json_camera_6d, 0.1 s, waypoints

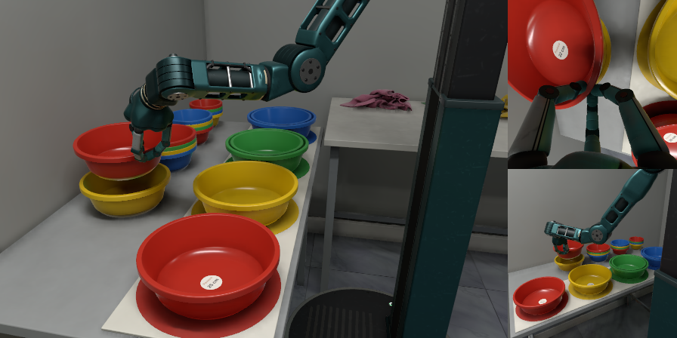R -243 -32 905, -24 75 61, 65 59 -47, 3, tips 0 -18 152, 5 3 151, -6 3 151. Base. Camera 495, -1 -91 -40
{"arm": {"position": [-0.243, -0.032, 0.905], "rotation": [0.718, -0.287, 0.634, 0.653, 0.594, -0.470], "gripper": 0.003, "thumb": [0.000, -0.018, 0.152], "index": [0.005, 0.003, 0.151], "middle": [-0.006, 0.003, 0.151]}, "base": [0.000, 0.000, 0.000]}

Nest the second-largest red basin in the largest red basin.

{"arm": {"position": [-0.244, -0.040, 0.902], "rotation": [0.718, -0.290, 0.632, 0.652, 0.598, -0.467], "gripper": 0.032, "thumb": [0.000, 0.011, 0.133], "index": [-0.026, -0.016, 0.121], "middle": [0.027, -0.016, 0.120]}, "base": [0.000, 0.000, 0.001]}
